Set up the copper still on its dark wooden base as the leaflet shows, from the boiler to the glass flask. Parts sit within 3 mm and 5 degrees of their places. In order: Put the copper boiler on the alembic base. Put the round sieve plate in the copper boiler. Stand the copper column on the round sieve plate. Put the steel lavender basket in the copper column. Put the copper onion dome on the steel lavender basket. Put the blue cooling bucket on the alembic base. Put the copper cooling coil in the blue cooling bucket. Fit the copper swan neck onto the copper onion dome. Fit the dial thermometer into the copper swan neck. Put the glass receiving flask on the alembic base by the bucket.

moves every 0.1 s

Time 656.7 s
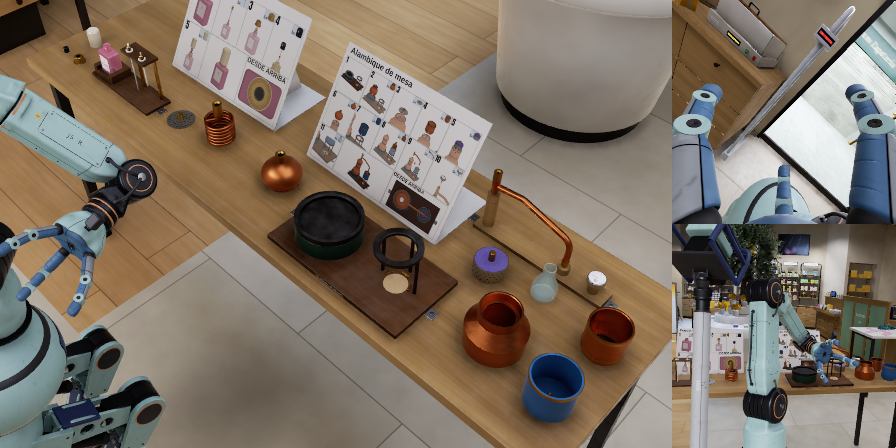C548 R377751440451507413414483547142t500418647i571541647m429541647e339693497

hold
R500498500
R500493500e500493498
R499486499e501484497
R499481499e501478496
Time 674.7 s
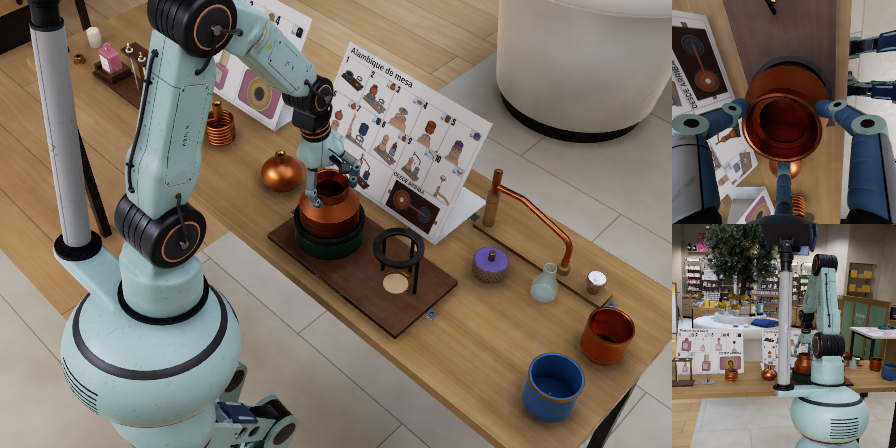C548 R494790536513599501401513493082t500448646i541523647m458524646e447661495

Rt500496500i504502500m496502500
Rt500491500i511507500m491506500
Ri510506500
Rt500498500i506504500
Rm498501500
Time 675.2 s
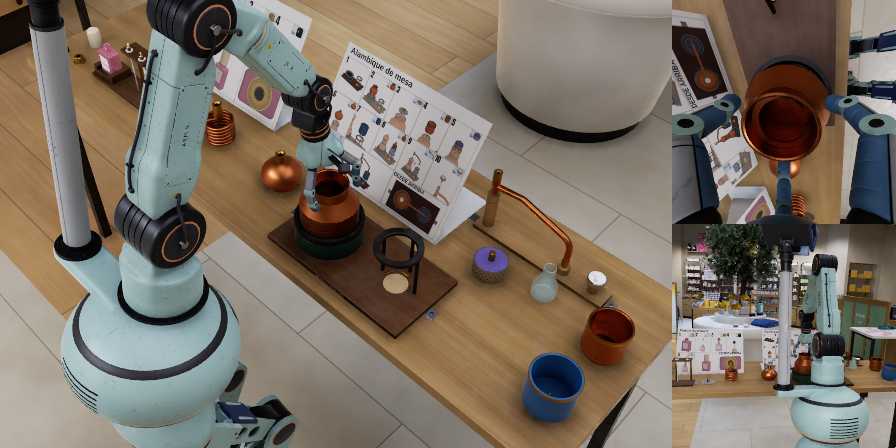C548 R494790536513599501401513493103t500440646i551530647m449530646e447661495

hold
hold
R500494500
R500486500
R500482500
R500483500
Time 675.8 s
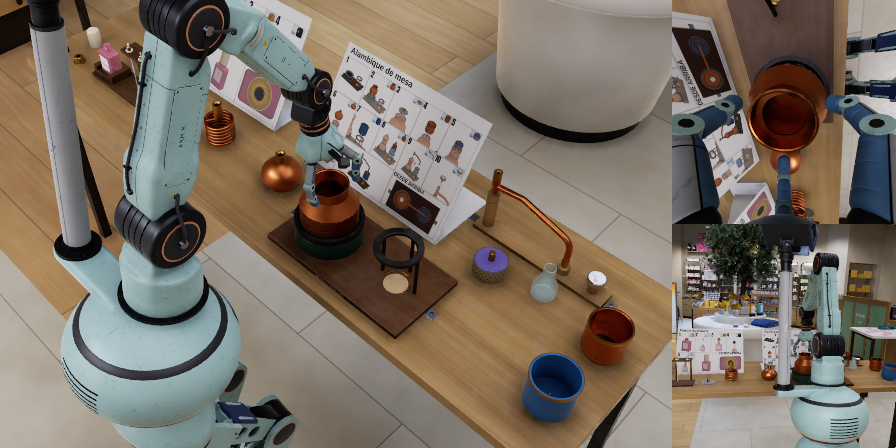C548 R494785536513599501401513493102t500441646i551530647m449530646e444659492

R500489500
hold
hold
hold
R500498513500503501500t500510500i492495500m509495500
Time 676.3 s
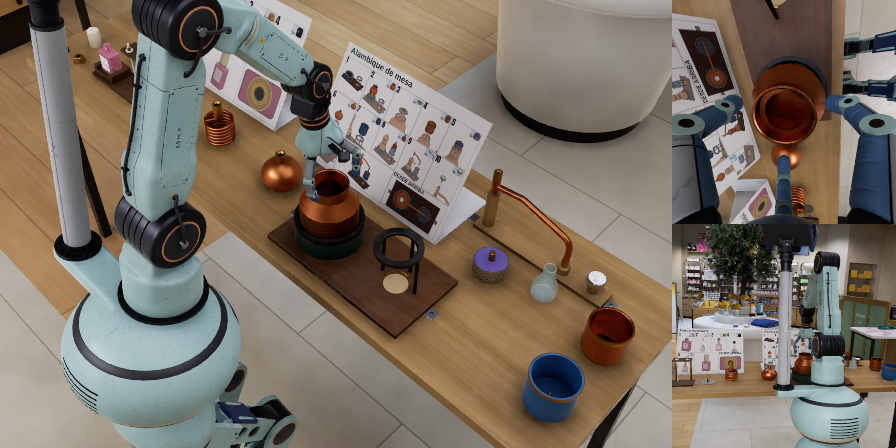C548 R494782536513599501401513493102t500441646i551529647m449529646e443659490

R499496528501507502500t500513500i490494500m511494500
R492496540504511504500i490494500m511494500
R482498545507513505500t500505500i490494500m510494500
R470501544509514507500t500507500i490494500m510494500
R461503538511514508500t500511500i489494500m510494500
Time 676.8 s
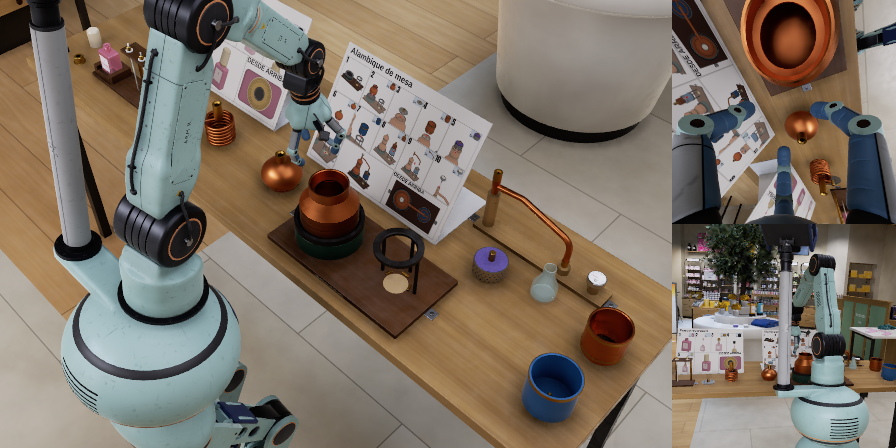C548 R484782558505599509401504516066t500457646i535520647m465520647e445661497

R456504536513513509500t500511500i489494500m510494500
R454505534513513509500t500512500i489494500m510494500
R455506534513513509500t500512500i495497500m506497500
R455505534512513509500t500505500i495497500m504498500
R455505535510513508500t500505500m503498500
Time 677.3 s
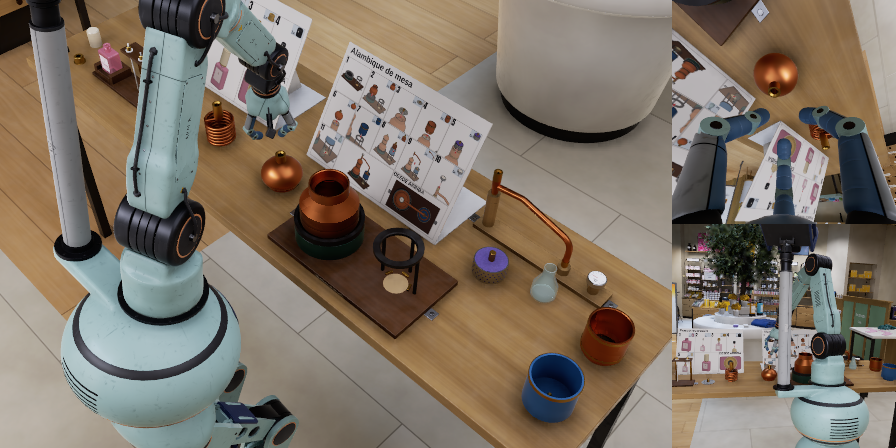C548 R460784578496595530410484539039t500473647i524514647m476514647e443662501

R455505536508513508500t500505498i491495497m508495497
R455505538505514508500t500502500i498499500m502499500
R456505539502514507500t500506498i492495497m508496497
R457505541499514506500t500499501i503502501m498501501
R458505542496513506500i503502501
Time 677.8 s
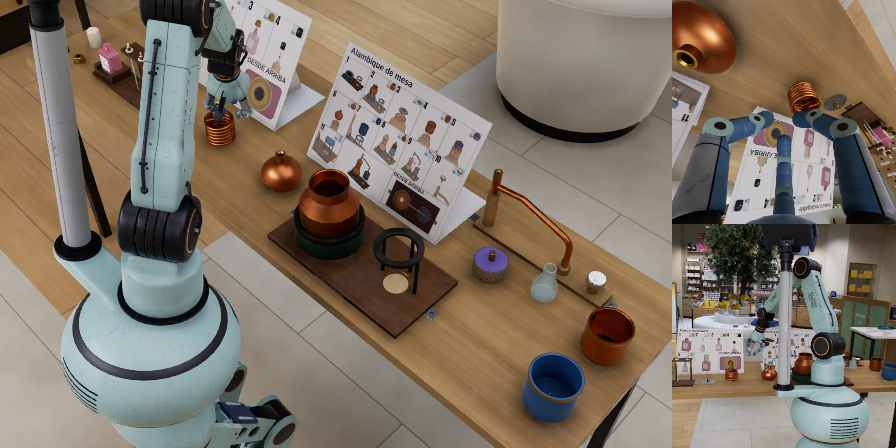C548 R436787599494594534425473561028t500477646i519511646m481511645e439666513

R459505542493513506500m496502502
R460506542491513505500
R461508543490513504500
R461512543490513504500
R463519541490513503500
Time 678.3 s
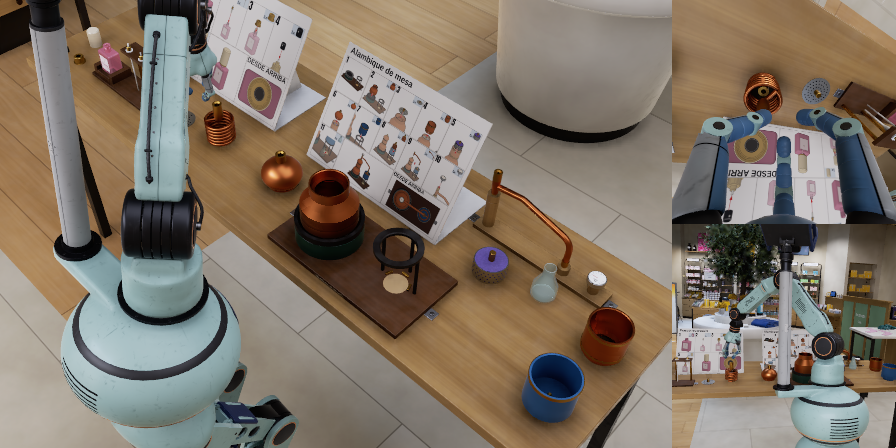C548 R417791619493598519443480580033t500475646i521512647m479512647e430680535

R465526538490512502500
R469534534491511501500
R472540530492510499500
R477543525494508498500
R482542520495506497500
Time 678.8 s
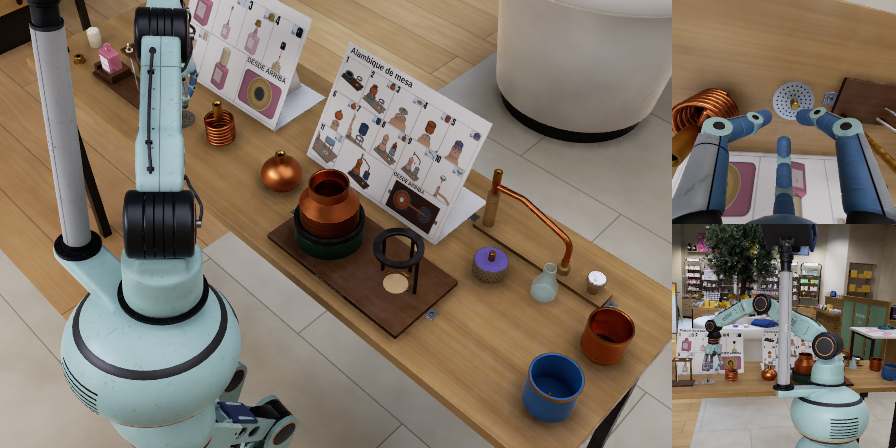C548 R400813637497600501461498592033t500475646i521513647m479512647e418711557

R488533513497504498500
R492524509498503499500
R496511505
hold
R500500500
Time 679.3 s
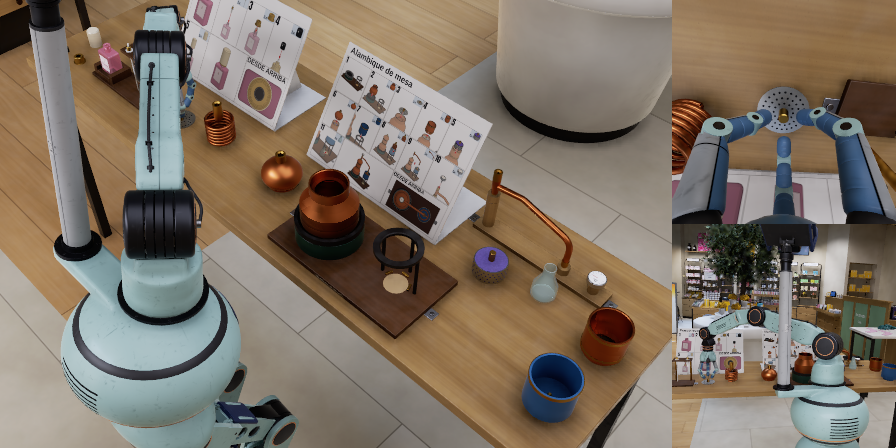C548 R397821640499600498465501594033t500475646i521513647m479512647e414726562

hold
hold
hold
R500505500501500499500
R499510500501500498500
R498512500
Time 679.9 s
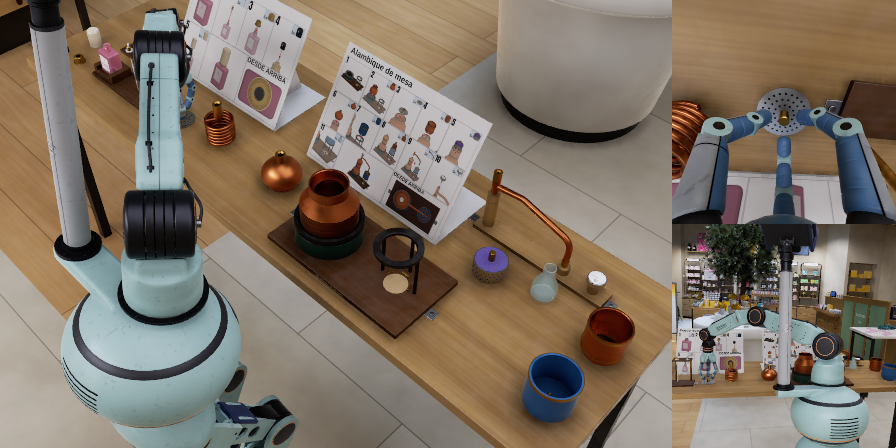C548 R397824640500600499465501594033t500475646i521513647m479512647e413727562

R499511500
R500507500
hold
R500500500
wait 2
Rt500505500i496497500m505497500
hold
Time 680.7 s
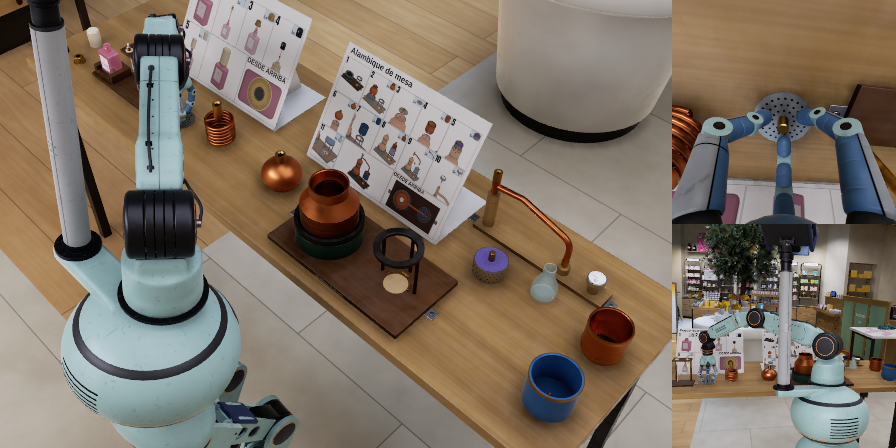C548 R397827640500600499465501593032t500476647i521512647m479512647e413729562

Rt500505500i495497500m505497500
Rt500505500i495498500m505497500
Rt500505500i495498500m505497500
Rt500505500i495497500m505497500
Rt500505500i495497500m505497500
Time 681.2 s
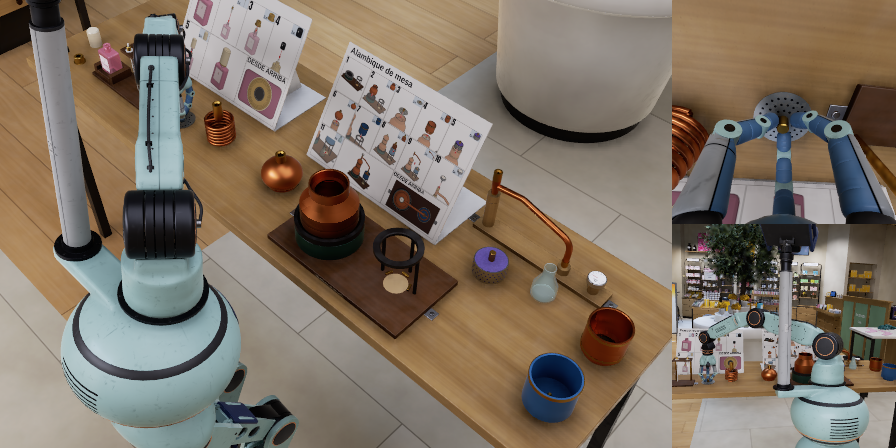C548 R397827640500600499465501593014t500485647i514508647m487507647e413729562

Rt500505500i495497500m505497500
Rt500499500i495497500m501500500
Rt500503498i496497497m505497497
Rt500508496i491495494m511494494
Rt500510496i491495494m512493493
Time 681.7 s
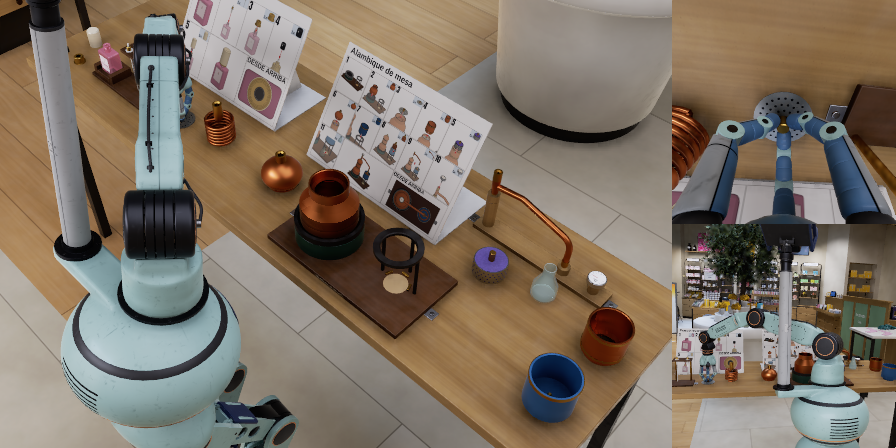C548 R396827640500600499465501593009t500487647i511506647m489506647e413729562

R500496499t500509496m511494494
R501487499t500508496
R504476496500502500500m510493494
R508466492500505500500
R511456488500507500500i490494494m511492493
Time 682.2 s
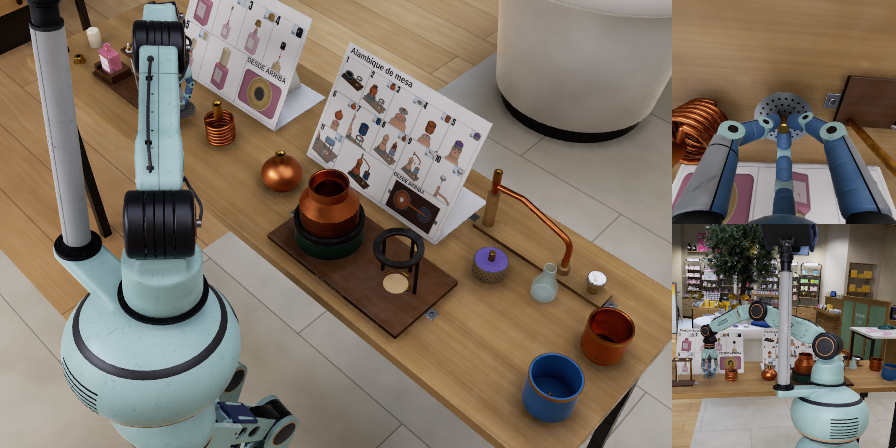C548 R398817638500600500468500595009t500487647i511506647m489506647e415720560

R514448485499508500500
R517447482499511500500t500509495i489494493m512492492
R522448478500514500500t500511495i488493493m513492492
R527455472499517500500i487493492m514491491
R533464466499520500500
